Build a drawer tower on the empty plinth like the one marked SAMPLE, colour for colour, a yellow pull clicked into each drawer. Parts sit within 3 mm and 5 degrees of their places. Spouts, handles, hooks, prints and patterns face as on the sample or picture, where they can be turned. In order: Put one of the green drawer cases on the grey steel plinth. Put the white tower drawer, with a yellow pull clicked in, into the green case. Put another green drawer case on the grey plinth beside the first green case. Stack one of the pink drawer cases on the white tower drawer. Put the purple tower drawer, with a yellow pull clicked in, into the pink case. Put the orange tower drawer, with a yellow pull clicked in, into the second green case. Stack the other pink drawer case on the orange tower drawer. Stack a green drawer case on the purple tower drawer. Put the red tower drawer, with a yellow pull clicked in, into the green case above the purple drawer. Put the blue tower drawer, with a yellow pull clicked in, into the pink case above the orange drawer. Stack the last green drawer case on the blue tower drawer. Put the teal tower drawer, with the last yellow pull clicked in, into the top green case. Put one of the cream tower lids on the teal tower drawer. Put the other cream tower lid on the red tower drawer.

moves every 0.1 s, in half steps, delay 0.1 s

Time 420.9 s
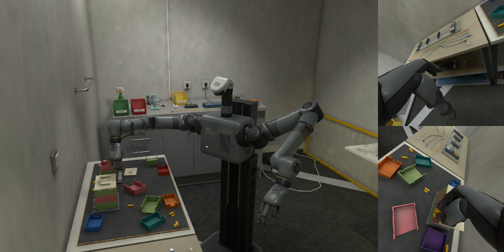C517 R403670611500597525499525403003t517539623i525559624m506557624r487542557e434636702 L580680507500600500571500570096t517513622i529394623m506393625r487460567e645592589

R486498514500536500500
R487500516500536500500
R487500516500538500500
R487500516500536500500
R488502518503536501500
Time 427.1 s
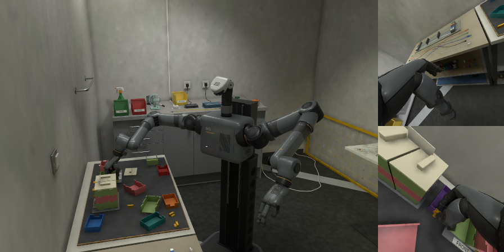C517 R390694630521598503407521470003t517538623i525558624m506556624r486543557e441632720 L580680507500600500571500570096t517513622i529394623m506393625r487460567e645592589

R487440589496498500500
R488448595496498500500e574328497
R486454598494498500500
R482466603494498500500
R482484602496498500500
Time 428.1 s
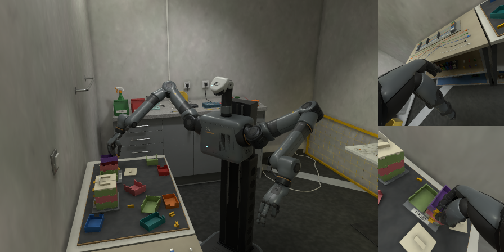C517 R383679676520598495408517465003t517538623i525558624m506556624r486543557e466586726 L580680508500600500571500570096t517513622i529394623m506393625r487460567e645592589

Rt504530486m500485493
R501500502
hold
hold
hold
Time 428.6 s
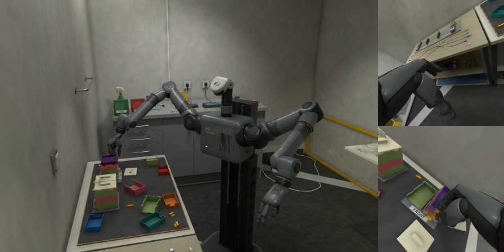C517 R383680678521598495408518465003t517538623i525558624m506557624r486543557e466587726 L580680507500600500571500570096t517513622i529394623m506393625r487460567e645592589

hold
hold
hold
R499504498495504508500
R501508497491506516500
R502510499490506519500
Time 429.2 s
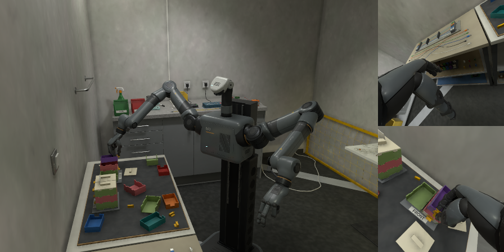C517 R383680677517598493407513466003t517538623i525558624m506557624r486543557e466586726 L580680507500600500571500570096t517513622i529394623m506393625r487460567e645592589

R503508497491506516500
R504506494e503476469
R503504497497500503500e500492489
hold
R501500502
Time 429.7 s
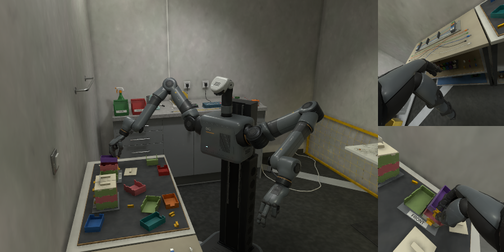C517 R383682676507599487405503468003t517538623i525558624m506557625r486543557e468580720 L580680507500600500571500570096t517513622i529394623m506393625r487460567e645592589

hold
hold
hold
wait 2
Re499498498
R500504500503502501500e499498496
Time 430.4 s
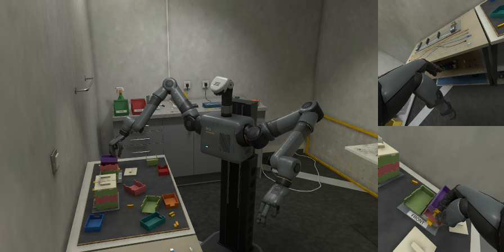C517 R383682676507599487405503468003t517538623i525558624m506557625r486543557e468580719 L580680507500600500571500570096t517513622i529394623m506393625r487460567e645592589

R498510501e495506504
R501514502e494514513
R500510504t504529486m500484491e498514516
R498506507503500501500e499510513
R499504503507500502500e498508511
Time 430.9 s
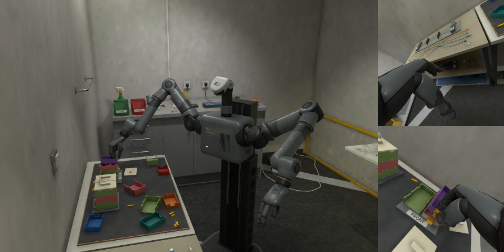C517 R383684677507599488405503469003t517538623i525558624m506556624r486543557e467582721 L580680507500600500571500570096t517513622i529394623m506393625r487460567e645592589

R501504497511500502500e497510510
R504506494516500502500
R506504493514500503500
R511502496508500503500
R518502502503500501500
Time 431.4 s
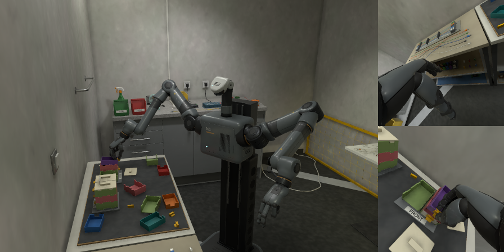C517 R384686677505600499405504469003t517538623i525558624m506556624r486543557e467584724 L580680507500600500571500570096t517513622i529394623m506393625r487460567e645592589

R514502503
hold
hold
hold
hold
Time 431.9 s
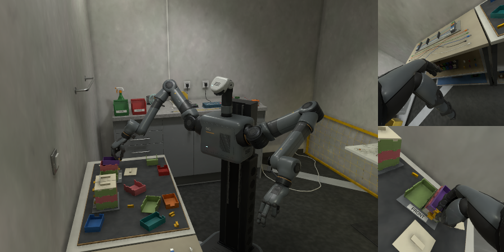C517 R386686677504600500405504469003t517538623i525558624m506556624r486543557e468583724 L580680507500600500571500570096t517513622i529394623m506393625r487460567e645592589

hold
hold
R500502500
R500508500501500497500
R500510500
R496510501503500497500
